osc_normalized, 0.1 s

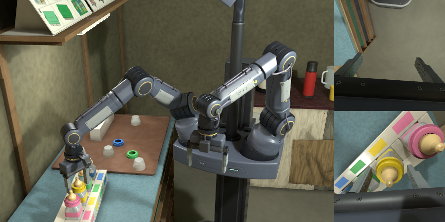R 530 -470 130, 1 0 -100, 95 -30 1, 73. L 445 15 279, 0 0 -100, 0 100 0, 110. Base. Camera 1516 304 988, -84 -34 -41, -37 93 -1

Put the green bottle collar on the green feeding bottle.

[0.001, -0.002, 0.067, -0.001, 0.002, 0.043, -0.32, 0.000, 0.000, 0.000, 0.000, 0.000, 0.000, -1.00, 0.000, 0.000, 0.000]
